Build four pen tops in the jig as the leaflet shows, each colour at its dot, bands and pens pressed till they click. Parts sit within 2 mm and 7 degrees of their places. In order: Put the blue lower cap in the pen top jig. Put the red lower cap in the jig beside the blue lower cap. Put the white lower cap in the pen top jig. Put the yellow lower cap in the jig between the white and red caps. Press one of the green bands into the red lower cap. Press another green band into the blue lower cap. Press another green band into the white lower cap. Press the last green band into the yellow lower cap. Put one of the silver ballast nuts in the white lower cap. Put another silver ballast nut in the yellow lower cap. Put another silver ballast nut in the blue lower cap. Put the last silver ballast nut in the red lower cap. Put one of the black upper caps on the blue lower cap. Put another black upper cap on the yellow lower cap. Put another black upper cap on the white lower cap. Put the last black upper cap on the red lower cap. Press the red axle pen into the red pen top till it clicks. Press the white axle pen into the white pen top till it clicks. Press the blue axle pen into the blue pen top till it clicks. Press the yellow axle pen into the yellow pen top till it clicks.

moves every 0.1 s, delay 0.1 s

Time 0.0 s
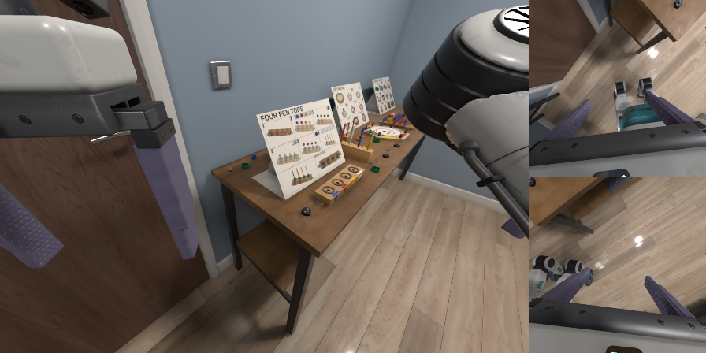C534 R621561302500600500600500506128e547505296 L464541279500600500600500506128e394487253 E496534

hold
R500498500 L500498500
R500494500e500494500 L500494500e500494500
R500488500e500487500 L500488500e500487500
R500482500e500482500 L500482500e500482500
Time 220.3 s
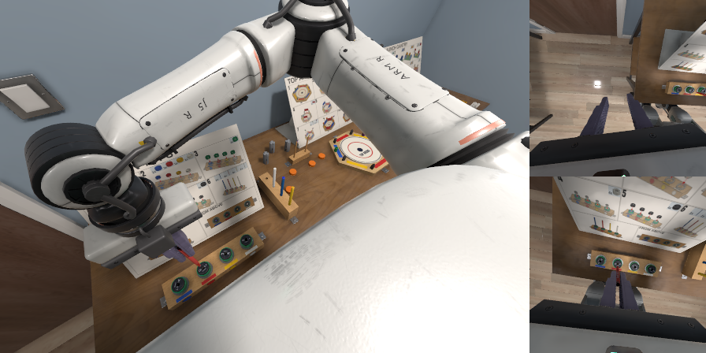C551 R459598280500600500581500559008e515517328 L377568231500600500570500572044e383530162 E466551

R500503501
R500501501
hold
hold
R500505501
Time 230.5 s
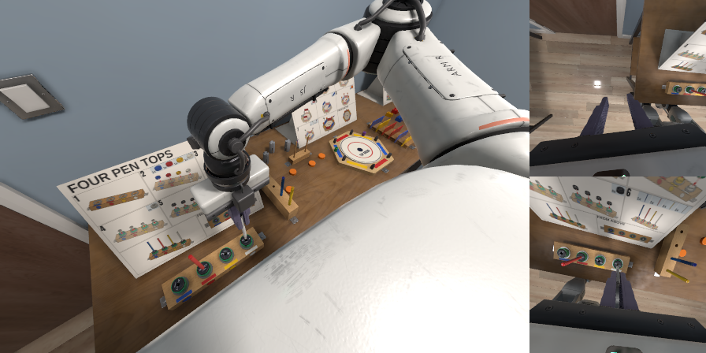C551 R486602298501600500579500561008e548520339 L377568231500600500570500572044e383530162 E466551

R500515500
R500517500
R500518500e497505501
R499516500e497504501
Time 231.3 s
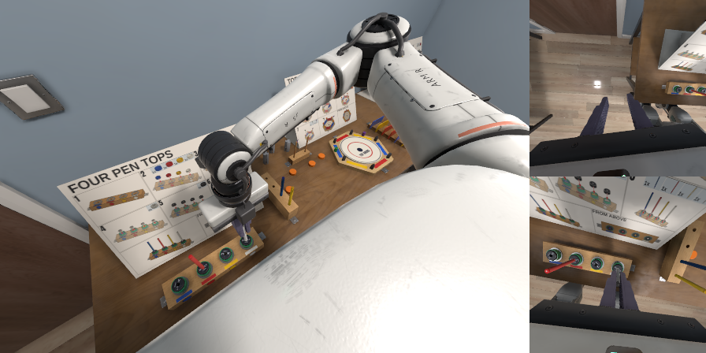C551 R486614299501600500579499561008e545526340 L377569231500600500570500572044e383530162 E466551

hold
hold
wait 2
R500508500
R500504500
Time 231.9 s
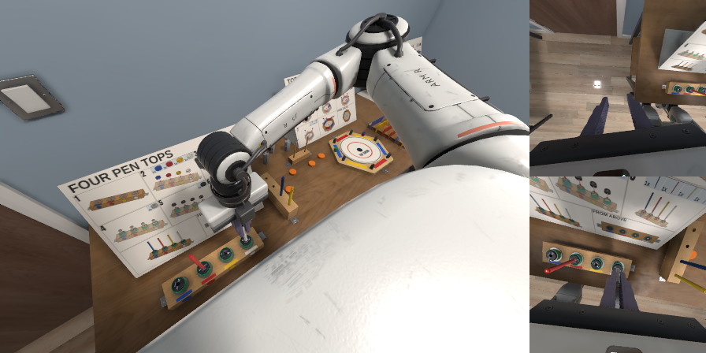C551 R486614299501600500579499561008e545526340 L377569231500600500570500572044e383530162 E466551

R500502500
R500500500500500501520
hold
R500500500500500500500
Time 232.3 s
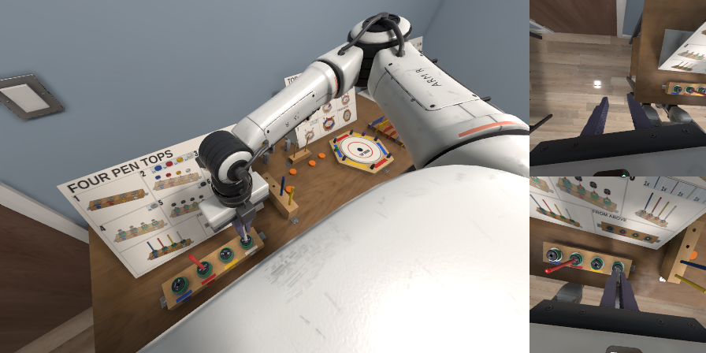C551 R486614298500600500579500561008e546526339 L377568231500600500570500572044e383530162 E466551

hold
hold
hold
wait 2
R500493500
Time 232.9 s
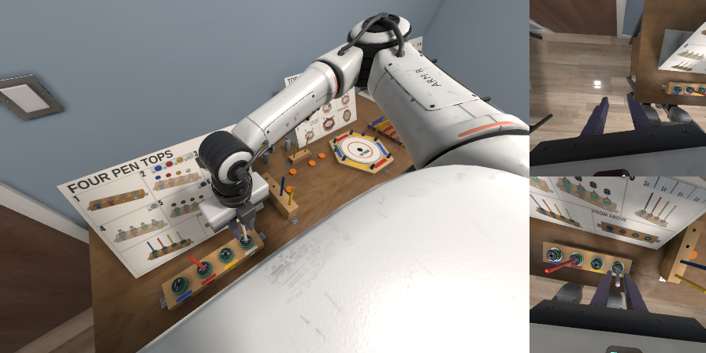C551 R486614298500600500579500561028e546526339 L377568231500600500570500572044e383530162 E466551

R500484500
R501475502
R504470505
R511472515
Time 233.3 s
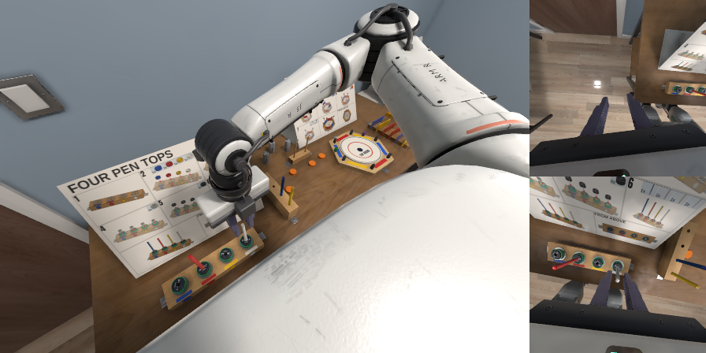C551 R487607299500600500579500561028e547523339 L377569231500600500570500572044e383530162 E466551

R518477525
R524484534499501500500
R527491539e547501494
R529495541
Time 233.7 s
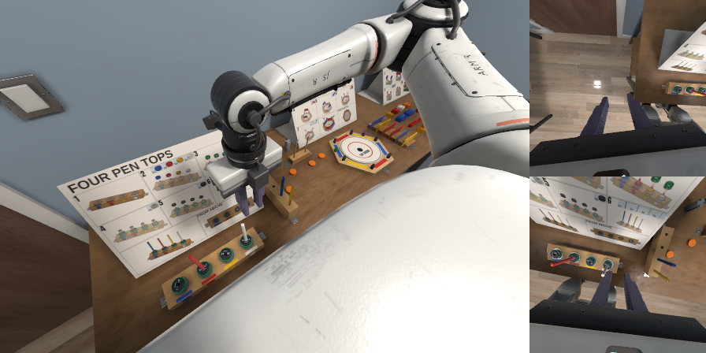C551 R494597309500600500579500561028e563520338 L377569231500600500570500572044e383530162 E466551

R529497541501501499500
R530500540
R529503537
R524508529
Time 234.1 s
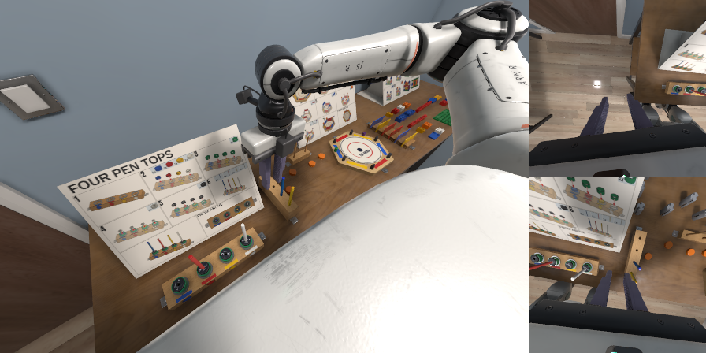C551 R507596326500600499580501560028e581523334 L377569231500600500570500572044e383530162 E466551

R518511521
R509511511
R502509504
R500506501
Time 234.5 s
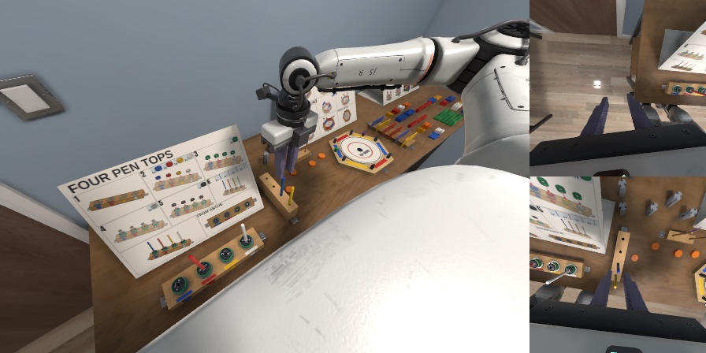C551 R514600336500600499580500560028e589527331 L377569231500600500570500572044e383530162 E466551

hold
R500501500
hold
hold
hold
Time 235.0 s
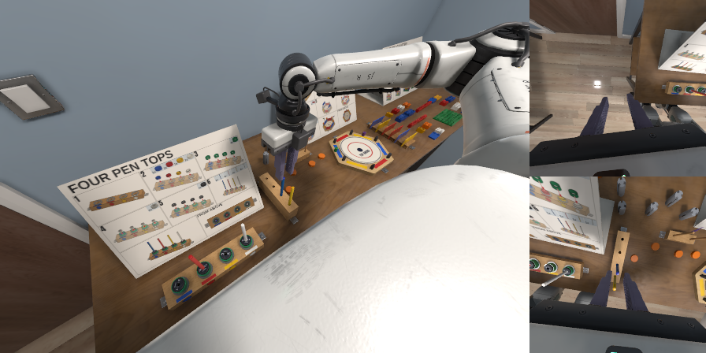C551 R515601336500600500580500560028e589527331 L377569231500600500570500572044e383530162 E466551

R499511501
R499522501e497503502
R500527500
R500525500
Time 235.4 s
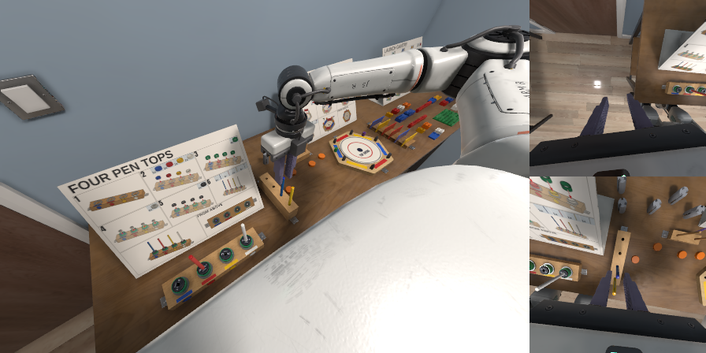C551 R514608336501600500580500560028e588529331 L377569231500600500570500572044e383530162 E466551

R500519500
R500511500
R500506500
hold
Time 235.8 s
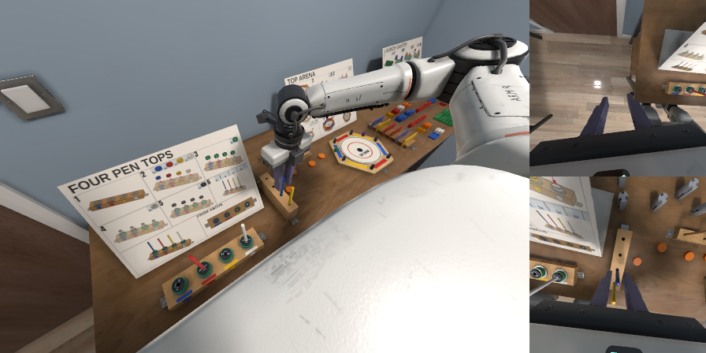C551 R514615336501600500580500560028e587531332 L377569231500600500570500572044e383530162 E466551

hold
R500500500500500500472
hold
hold
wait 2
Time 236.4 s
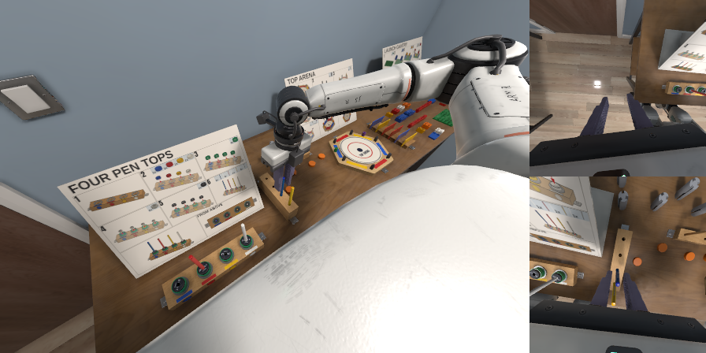C551 R514615336500600500580500560017e587531332 L377569231500600500570500572044e383530162 E466551

hold
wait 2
R500492500
R500483500
R500471500
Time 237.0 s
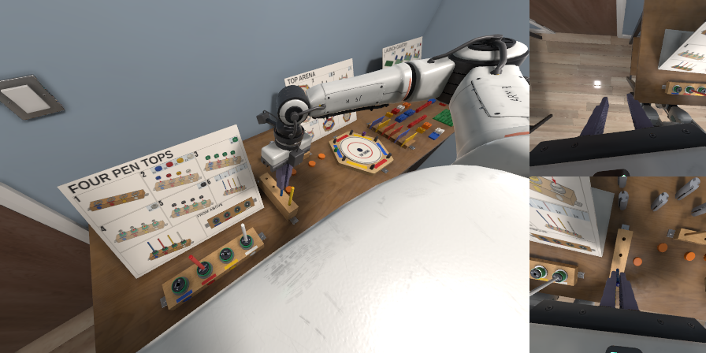C551 R514614336500600500580500560008e587531332 L377569231500600500570500572044e383530162 E466551

R500463500
R498465498
R494472494e497486500
R482480485500500500500
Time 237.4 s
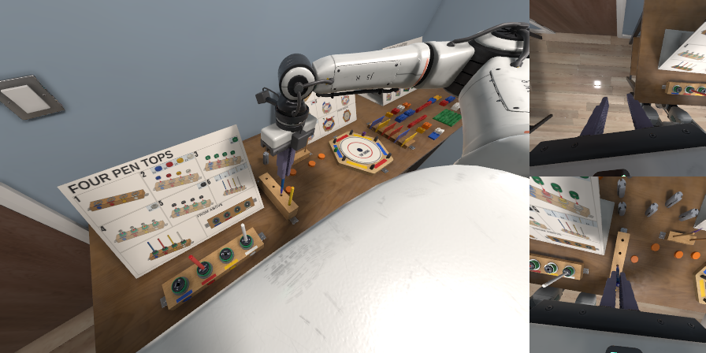C551 R514600336500600500580500560008e589527331 L377569231500600500570500572044e383530162 E466551

R471485476500499500500
R463491470
R460495468
R459498468
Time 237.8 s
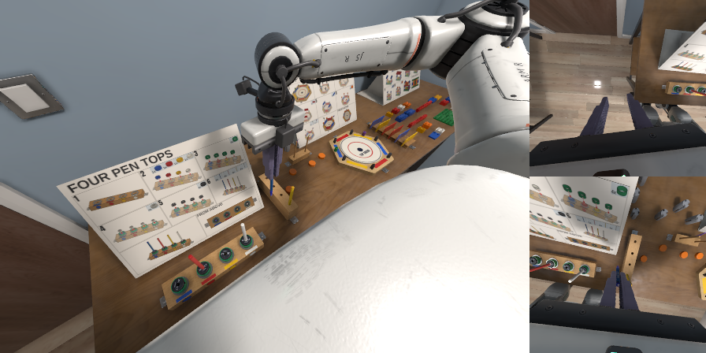C551 R503593327501600501580499561008e577520335 L377568231500600500570500572044e383530162 E466551

R458500469e450489506
R457501470e448490502
R456501471e448493499
R456501470500498501500e447496495
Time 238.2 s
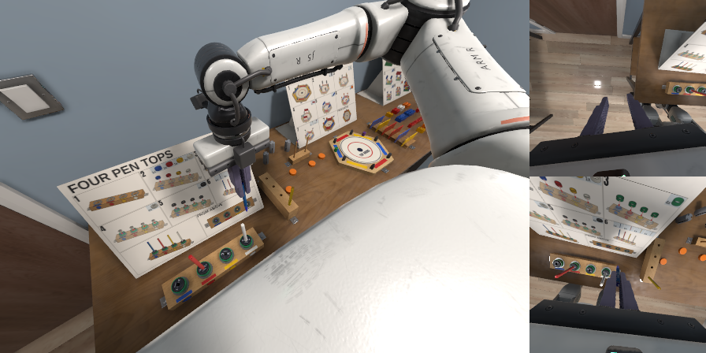C551 R482592311501600500580499561008e548515338 L377569231500600500570500572044e383530162 E466551

R457501470500496501500e450498492
R460501467500494501500e452500489
R463500464499493501500e454499485
R466500461500493501500
